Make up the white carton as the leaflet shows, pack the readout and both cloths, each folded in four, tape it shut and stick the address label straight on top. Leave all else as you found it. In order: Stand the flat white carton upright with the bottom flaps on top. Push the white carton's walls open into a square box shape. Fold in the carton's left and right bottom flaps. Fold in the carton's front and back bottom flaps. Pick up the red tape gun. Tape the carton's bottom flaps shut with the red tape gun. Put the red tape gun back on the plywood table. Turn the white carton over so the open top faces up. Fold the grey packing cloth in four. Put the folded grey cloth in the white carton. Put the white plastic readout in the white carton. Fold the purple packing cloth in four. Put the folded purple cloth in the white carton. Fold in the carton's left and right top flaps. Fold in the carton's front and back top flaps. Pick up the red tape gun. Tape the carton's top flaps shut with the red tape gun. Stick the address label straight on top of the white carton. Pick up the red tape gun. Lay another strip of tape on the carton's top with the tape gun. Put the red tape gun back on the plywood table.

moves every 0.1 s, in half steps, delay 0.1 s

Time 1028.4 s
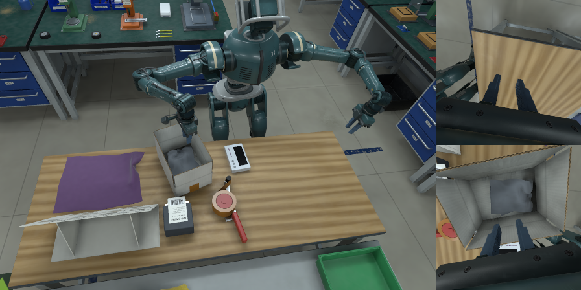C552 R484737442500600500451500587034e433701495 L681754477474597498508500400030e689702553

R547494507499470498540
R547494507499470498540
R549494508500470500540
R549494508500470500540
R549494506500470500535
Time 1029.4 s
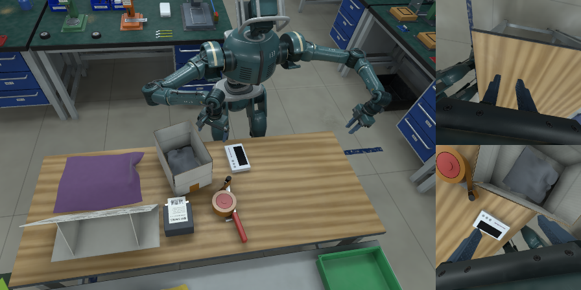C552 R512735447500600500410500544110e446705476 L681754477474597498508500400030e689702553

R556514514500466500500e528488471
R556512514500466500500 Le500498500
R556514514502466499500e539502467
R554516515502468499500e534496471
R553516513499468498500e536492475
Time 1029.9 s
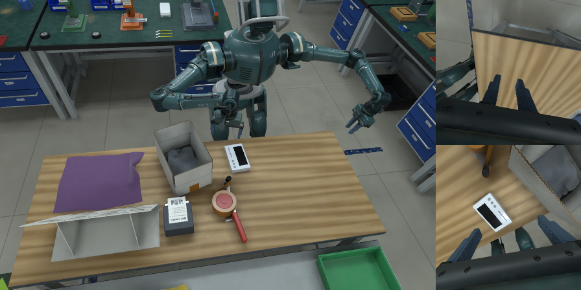C552 R527739451500600500401500513110e455705468 L681754477474597498508500400030e689703553

R543532513499474498500e529506481
R533548510500482500500e519516487
R526556508500484500500
R528554507500486500500
R527556510502486499500
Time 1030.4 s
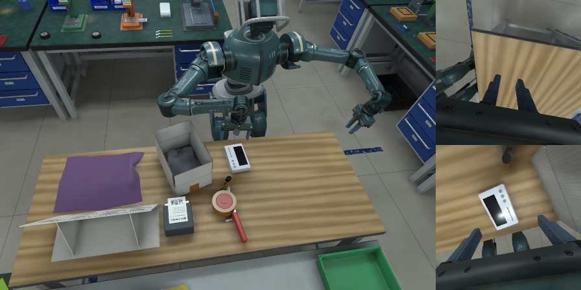C552 R538750454500600500400500492110e463707463 L681754477474597498508500400030e689703553

R526556508501486497500
R526556508499486498500
R526550508500486500500
R517532505
hold
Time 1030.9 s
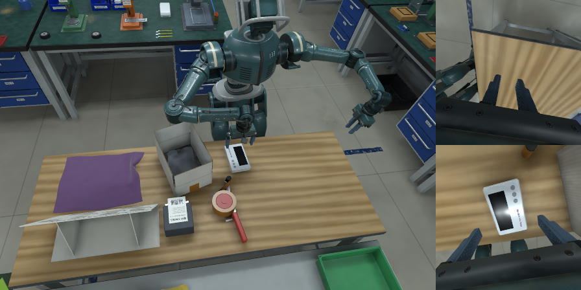C552 R545765456500600501402500479110e469714461 L681754477474597498508500400030e689702553

R500500500
hold
R500504500
R498524501
R498544501
R497554499
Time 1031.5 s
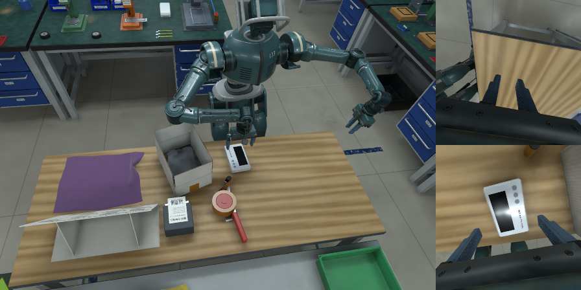C552 R545768456500600500402500479110e470716461 L681754477474597498508500400030e689702553

R497556499
R497556499
R500550500
R500530500
hold
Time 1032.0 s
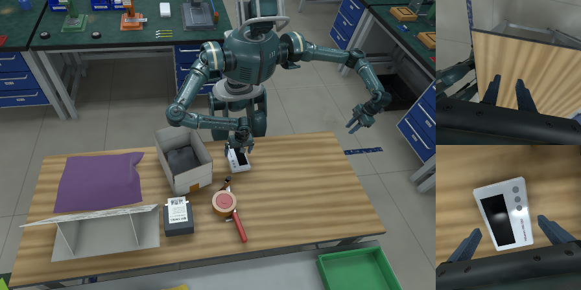C552 R545783456500600501402500479110e470723463 L681754477474597498508500400030e689702553

hold
hold
R500510500
R500520500
R500524500
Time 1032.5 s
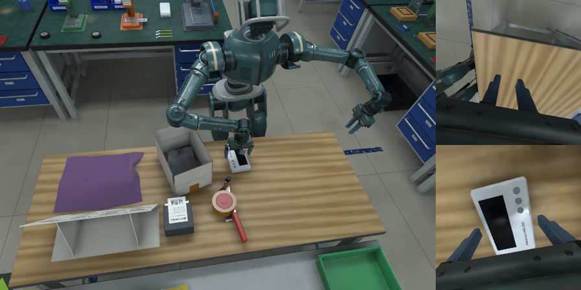C552 R545786456500600500402500479110e470723463 L681754477474597498508500400030e689702553

R500524500
R500524500
R500522500
R500514500
R500504500
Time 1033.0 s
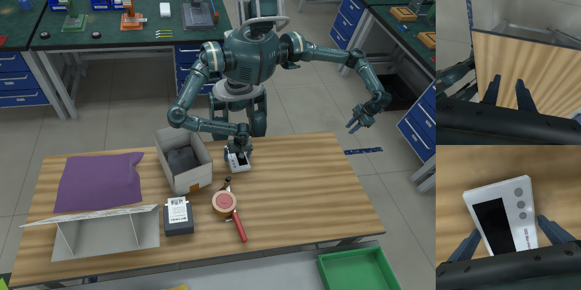C552 R544792456500600500402500479110e470726464 L681754477474597498508500400030e689702553

hold
hold
R500500500500498500482
hold
hold
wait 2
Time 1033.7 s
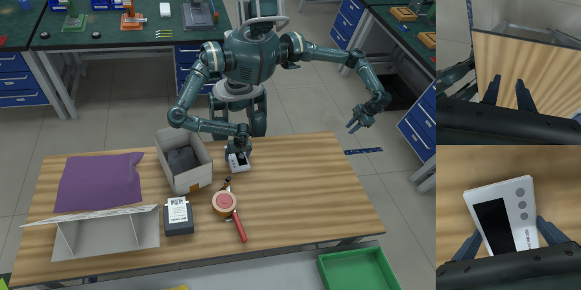C552 R545792456500600500402500478100e470726464 L681754477474597498508500400030e689702553

hold
R500488500
R500478500
R501472497
R501470497
R500470500
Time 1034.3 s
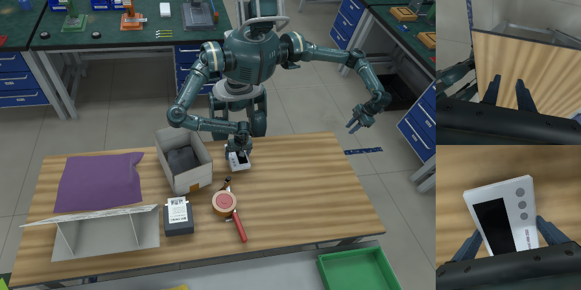C552 R545788455500600500402500478100e470725463 L681754477474597498508500400030e689702553

R500472500
R500474500
R500470500e498482494
R497456499e495474493
R496438495
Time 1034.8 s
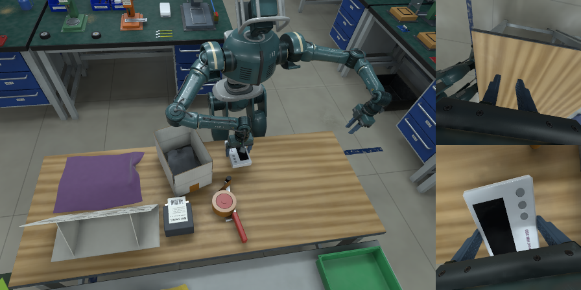C552 R544780456500600500402500478100e469721462 L681754477474597498508500400030e689703553

R496430495500498500500
R494432496
R494434496500498500500
R494432496
R494432496
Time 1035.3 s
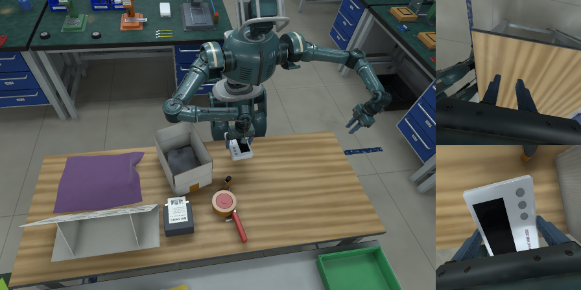C552 R543761455500600500403500477100e468713461 L681754477474597498508500400030e689703553

R496432495500498500500
R496432495
R492436496500498500500
R478452491500496500500
R461468486500494500500
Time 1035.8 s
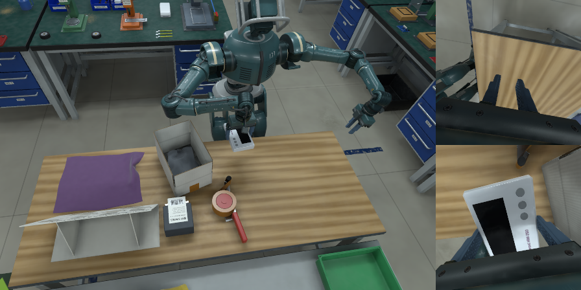C552 R541743453501600500403501475100e468706460 L681754477474597498508500400030e689703553

R452476485500494500500
R451476488500494500500
R453478487500494500500e462482524
R452480485501496502500
R448486484501496502500
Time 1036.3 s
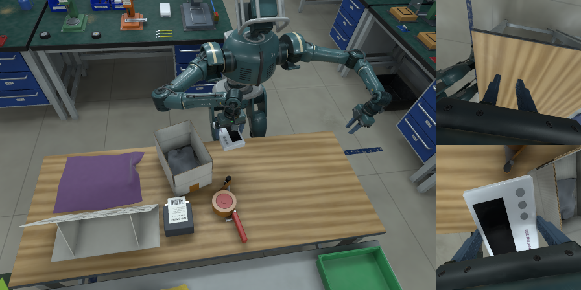C552 R528737449501600500405500469100e458702466 L681754477474597498508500400030e689703553

R444494486500494500500
R440498487
R440498487500496500500
R442500484500496500500
R442500484502496499500
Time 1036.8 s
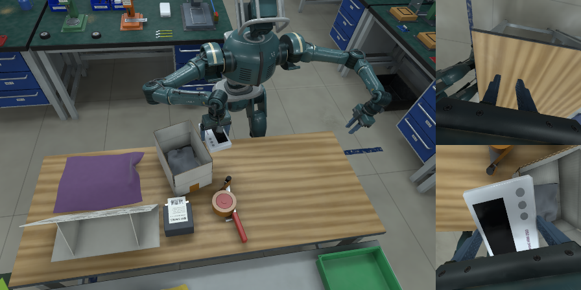C552 R512735445500600500406500465100e447702475 L681754477474597498508500400030e689703553

R440498485502496499500
R442498486500494500500
R442498486
R442498484501496502500e478492533
R440500485501496502500
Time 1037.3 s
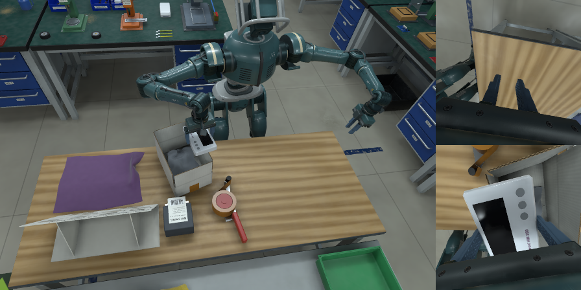C552 R495736441501600500408501461100e439702485 L681754477474597498508500400030e689703553

R440500485500496500500
R442498486500496500500
R447498487500496500500
R466498493
R489498498
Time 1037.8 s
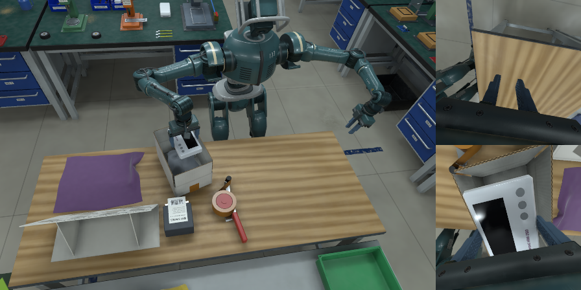C552 R480736437500600500410501457100e434700493 L681754477474597498508500400030e689703553

hold
R502498499500498500500
hold
hold
R499526503500502500500
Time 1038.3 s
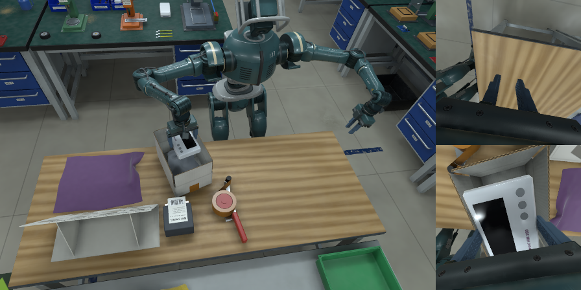C552 R479736436500600500410500456100e434700493 L681754477474597498508500400030e689703553

R496554501
R494564502
R494562500
R498560501
R500556500
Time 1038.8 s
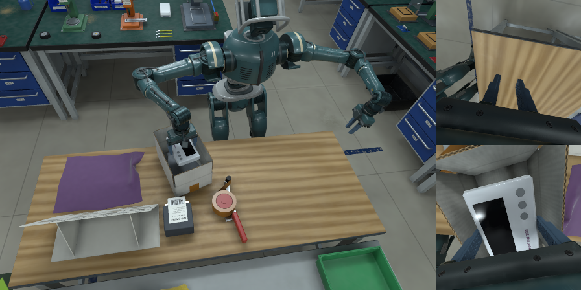C552 R478751436500600500410500457100e432701496 L681754477474597498508500400030e689703553

R501558502
R501556502
R501556502
R500556500
R500554500
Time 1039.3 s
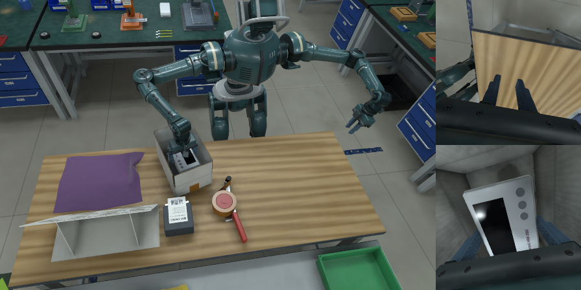C552 R478767437500600500410500457100e432703496 L681754477474597498508500400030e689703553

R498554501
R499556503
R501552502
R500536500
R500518500
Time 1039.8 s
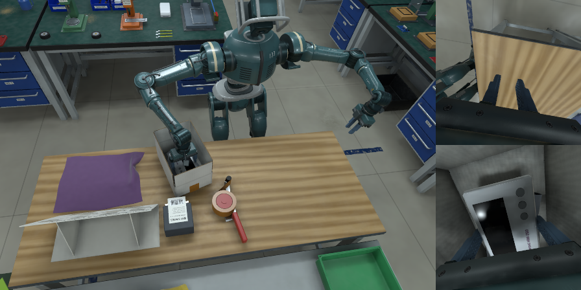C552 R478783437500600500410500457100e434707494 L681754477474597498508500400030e689703553

R501512502
R500510500
R500510500
R500510500
R500506500
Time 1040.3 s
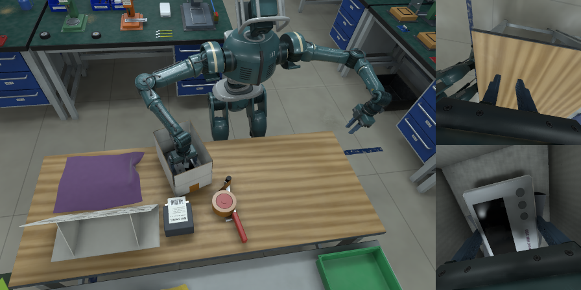C552 R478787437500600500410500457100e434708493 L681754477474597498508500400030e689703553

R500502500
hold
hold
R500504500
R500508500
R501510502
